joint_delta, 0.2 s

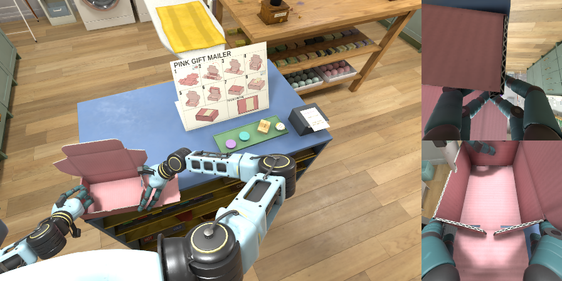R joints 57 57 -90 109 98 -35 37, 401 -74 830, 5 70 -72, 100 -6 1, 112, tips 18 -83 122, 19 80 123, -19 76 126, -19 -76 126. L joints 18 52 -68 132 -18 -70 -7, 425 132 861, 81 -9 -58, 4 99 -9, 11, tips 18 17 128, 19 -10 127, -19 -8 132, -19 1 130. Torso joints 710. Base. Camera 26 -212 1627, 53 -17 -83, -27 -96 2

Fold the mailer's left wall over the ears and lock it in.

R501496499496499497501500t500527511i500462512m500462509r500538509 L503499500493515504495489t500500500i500508495m500506498r500498500 B500500500
